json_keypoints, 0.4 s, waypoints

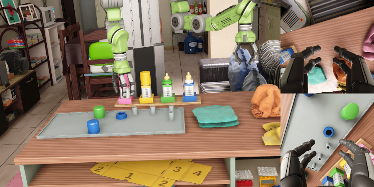R 519 -286 131, -1 1 -100, -98 -19 0, 64, tips 19 -40 147, 18 40 147, -18 40 146, -18 -40 147. L 539 330 189, -1 0 -100, 62 79 0, 34, tips 18 25 146, 18 -25 146, -18 -24 146, -18 24 146. Base. Camera 2003 -631 594, -92 26 -30, 30 95 -8
{"right": {"points": [520.0, -287.2, 251.4, 560.5, -278.5, 131.3, 478.1, -294.1, 131.7], "thumb": [18.6, -39.8, 146.7], "index": [18.4, 40.0, 146.7], "middle": [-18.4, 39.8, 146.5], "ring": [-18.4, -40.2, 146.8]}, "left": {"points": [539.7, 330.3, 309.4, 555.8, 351.6, 189.3, 522.4, 309.1, 189.4], "thumb": [18.2, 25.1, 146.4], "index": [18.4, -25.0, 146.3], "middle": [-18.4, -24.0, 146.2], "ring": [-18.4, 24.2, 146.3]}, "base": [0.0, 0.0, 0.000]}

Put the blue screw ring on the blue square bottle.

{"right": {"points": [515.4, -310.2, 174.2, 554.7, -295.9, 54.0, 475.0, -324.6, 54.4], "thumb": [18.5, -40.0, 146.8], "index": [18.4, 40.3, 146.7], "middle": [-18.4, 40.4, 146.5], "ring": [-18.4, -40.6, 146.6]}, "left": {"points": [539.8, 330.2, 309.2, 555.9, 351.6, 189.2, 522.5, 309.1, 189.3], "thumb": [18.2, 25.2, 146.3], "index": [18.4, -25.7, 146.3], "middle": [-18.4, -25.1, 146.1], "ring": [-18.4, 24.0, 146.3]}, "base": [0.0, -0.1, 0.000]}
